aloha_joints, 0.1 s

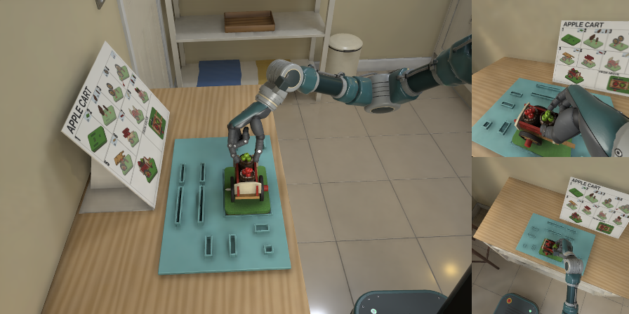R joints 26 37 -15 100 60 -67 30, 588 -152 117, -2 59 -81, 100 3 -1, 19, tips 14 22 125, 15 67 126, 6 45 63, -10 43 56, -22 41 51. Torso joints 750. Base. Camera 599 548 750, 1 -74 -67, -100 0 -2
[0.458, 0.638, -0.259, 1.740, 1.048, -1.174, 0.530, 0.20, 0.014, 0.022, 0.125, 0.015, 0.067, 0.126, 0.006, 0.045, 0.063, -0.010, 0.043, 0.056, -0.022, 0.041, 0.051, 0.750, 0.000, 0.000, 0.000]

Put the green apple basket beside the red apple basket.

[0.449, 0.635, -0.260, 1.735, 1.044, -1.162, 0.523, 0.04, 0.015, 0.030, 0.123, 0.016, 0.058, 0.123, 0.006, 0.045, 0.063, -0.010, 0.044, 0.056, -0.021, 0.041, 0.052, 0.750, 0.000, 0.000, 0.000]
